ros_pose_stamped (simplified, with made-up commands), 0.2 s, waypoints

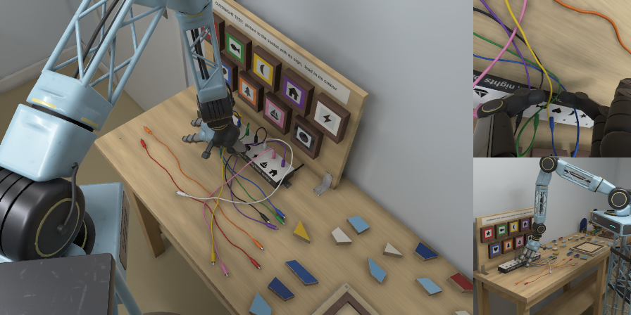R 563 -333 55, 24 -8 -97, 56 83 6, 24, tips 0 -25 158, 30 122 159, 0 22 160, -30 125 157. Base. Camera -302 -284 1156, 60 -6 -80, -10 -99 0
pose: {position: {x: 0.5630, y: -0.3330, z: 0.0545}, orientation: {x: 0.293, y: 0.948, z: -0.005, w: 0.127}}
gripper: {position: 0.0238}
thumb: {thumb_x: 0.0000, thumb_y: -0.0246, thumb_z: 0.1577}
index: {index_x: 0.0303, index_y: 0.1224, index_z: 0.1591}
middle: {middle_x: 0.0000, middle_y: 0.0225, middle_z: 0.1600}
ring: {ring_x: -0.0303, ring_y: 0.1249, ring_z: 0.1569}
base: {forward: 0.0000, left: 0.0000, turn_left: 0.000}

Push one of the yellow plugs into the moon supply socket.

pose: {position: {x: 0.5631, y: -0.3331, z: 0.0454}, orientation: {x: 0.293, y: 0.947, z: -0.006, w: 0.127}}
gripper: {position: 0.0235}
thumb: {thumb_x: 0.0000, thumb_y: -0.0245, thumb_z: 0.1578}
index: {index_x: 0.0303, index_y: 0.1251, index_z: 0.1565}
middle: {middle_x: 0.0000, middle_y: 0.0221, middle_z: 0.1603}
ring: {ring_x: -0.0303, ring_y: 0.1244, ring_z: 0.1573}
